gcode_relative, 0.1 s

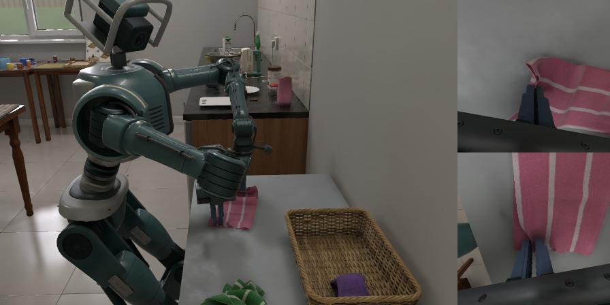R 293 -94 775, 4 2 -100, 99 10 5, 8. L 376 98 794, -1 0 -100, -17 -99 0, 3. Base. Camera 318 -1151 1395, 1 93 -36, 100 -1 -1

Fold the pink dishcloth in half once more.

T1 G91 G1 X1.0 Y0.2 Z0.4 A-0.1 B-0.2 C0.0 S5.5
T2 G91 G1 X0.0 Y0.0 Z0.0 A0.0 B0.0 C0.0 S0.0
